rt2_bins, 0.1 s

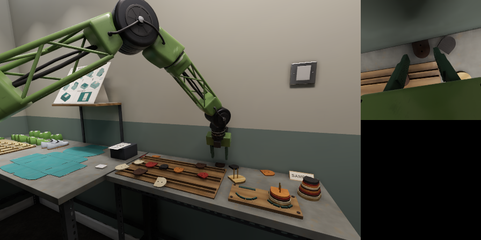R 1072 60 49, 29 19 -94, 53 -85 0, 57. Base. Camera 460 -479 357, 56 81 -14, 82 -57 -2

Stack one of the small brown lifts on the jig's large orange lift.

0 130 129 122 128 128 128 114 128 128 128
